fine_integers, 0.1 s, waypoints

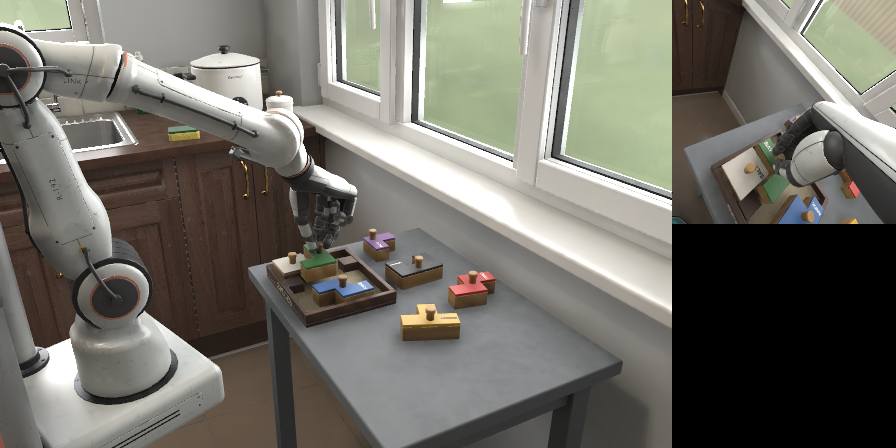R 484 -34 91, 1 3 -100, 99 16 1, 6, tips 21 52 176, 34 78 178, 9 82 178, -15 61 79, -31 60 72. Camera -263 -865 616, 64 66 -40, 71 -70 -3
48358,-3416,9052,-20269,-23846,-367,592,2119,5243,17636,3355,7775,17806,918,8156,17750,-1462,6088,7928,-3123,5967,7224

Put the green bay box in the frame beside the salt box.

48328,-3322,8090,-20329,-23817,-415,0,2233,6622,17218,3189,7175,17568,883,7459,17450,-1499,6141,7890,-3030,5890,7222
